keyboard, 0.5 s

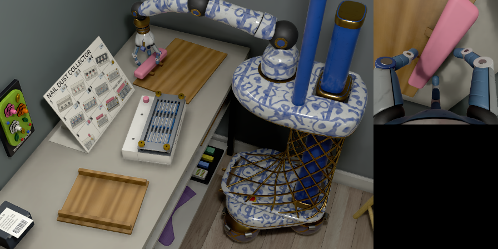R -192 1402 1825, 8 100 -4, -85 9 51, 80, tips 0 -48 146, 42 24 147, -41 24 147. Base. Camera 1462, -1 71 71, 100 1 0

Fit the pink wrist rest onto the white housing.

> x25 thumb 0 11 1 index -6 -3 0 middle 6 -3 0
